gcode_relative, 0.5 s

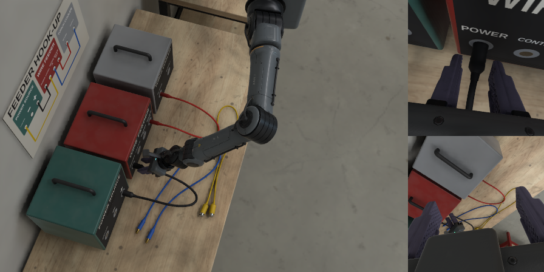R 454 60 552, 2 13 -99, -81 -57 -9, 94. L 432 576 101, 66 -9 -75, -19 -98 -5, 34. Base. Camera 205 1256 1913, 1 -41 -91, -100 -6 2

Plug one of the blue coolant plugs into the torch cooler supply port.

T2 G91 G1 X-42.5 Y85.0 Z13.6 A-3.3 B-2.9 C16.2 S58.2
